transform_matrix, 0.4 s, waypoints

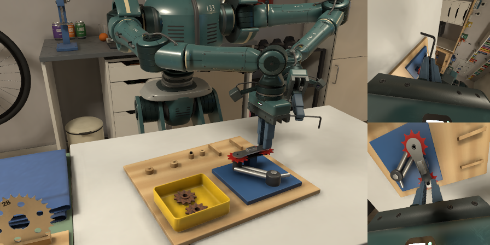R 555 33 886, 0 0 -100, -100 -4 0, 14. L 515 160 926, 80 -35 -49, 45 -19 87, 3. Base. Camera 1186 -393 1271, -87 29 -41, 32 95 -1
right matrix: 0.042 -0.999 0.005 0.555 -0.999 -0.042 -0.003 0.033 0.003 -0.004 -1.000 0.886; gripper: 0.014
left matrix: 0.403 0.453 0.795 0.515 0.915 -0.191 -0.355 0.160 -0.009 0.871 -0.492 0.926; gripper: 0.003
base: 0.000 0.000 0.000

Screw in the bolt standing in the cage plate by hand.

right matrix: 0.845 -0.534 0.003 0.555 -0.534 -0.845 -0.003 0.032 0.004 0.001 -1.000 0.887
left matrix: 0.407 0.449 0.795 0.515 0.913 -0.193 -0.359 0.160 -0.008 0.872 -0.489 0.926; gripper: 0.000
